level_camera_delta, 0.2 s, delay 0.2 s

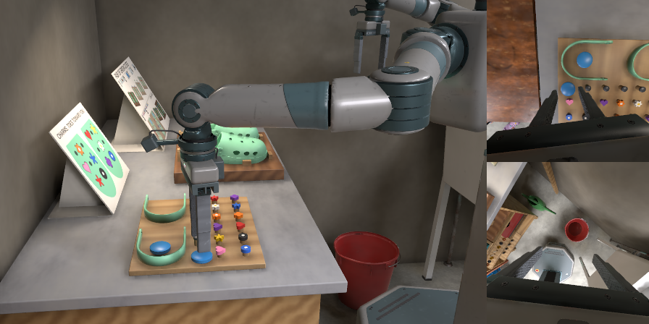R 461 253 1712, 0 100 0, 80 0 60, 128. L -81 441 792, 0 100 0, -27 0 96, 53. Base. Camera 501, 0 34 94, 100 0 0

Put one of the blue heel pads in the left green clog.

R500500500 L501517500500500500500 B500500500
